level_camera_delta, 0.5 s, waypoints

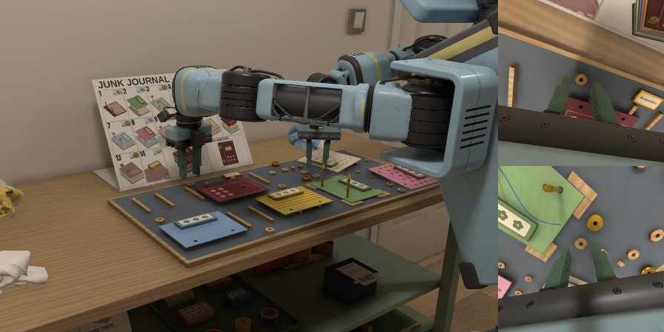R 196 461 1402, 0 100 0, -100 0 4, 31. L -140 461 1313, 0 100 -1, 73 0 69, 31. Base. Camera 514, 1 32 95, 100 -3 0

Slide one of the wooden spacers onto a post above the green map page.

R500527500500499501500 L500500501500500500500 B500500500
